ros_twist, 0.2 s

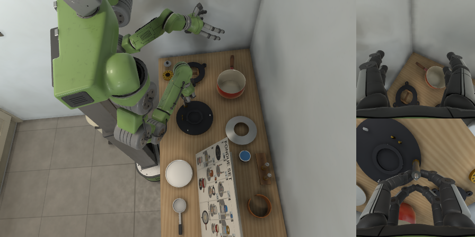R 272 24 863, 1 1 -100, -43 90 0, 10, tips 18 -11 146, 18 15 146, -18 4 146, -18 -5 145. L 459 201 1162, 79 21 -58, 26 -96 0, 126, tips 18 74 147, 18 -74 147, -18 -74 147, -18 74 147. Base. Camera 202 -607 2040, -1 40 -91, 96 -24 -11

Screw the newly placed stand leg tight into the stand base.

right_twist: {linear: {x: 0.003, y: -0.041, z: -0.002}, angular: {x: -0.03, y: 0.01, z: -2.17}}
right_gripper: {position: 0.000}
right_thumb: {thumb_x: 0.000, thumb_y: 0.000, thumb_z: 0.000}
right_index: {index_x: 0.000, index_y: 0.000, index_z: 0.000}
right_middle: {middle_x: 0.000, middle_y: 0.000, middle_z: 0.000}
right_ring: {ring_x: 0.000, ring_y: 0.000, ring_z: 0.000}
left_twist: {linear: {x: 0.001, y: -0.002, z: 0.000}, angular: {x: 0.00, y: 0.00, z: 0.00}}
left_gripper: {position: 0.126}
left_thumb: {thumb_x: 0.000, thumb_y: 0.000, thumb_z: 0.000}
left_index: {index_x: 0.000, index_y: 0.000, index_z: 0.000}
left_middle: {middle_x: 0.000, middle_y: 0.000, middle_z: 0.000}
left_ring: {ring_x: 0.000, ring_y: 0.000, ring_z: 0.000}
cmd_vel: {linear: {x: 0.000, y: 0.000}, angular: {z: 0.00}}
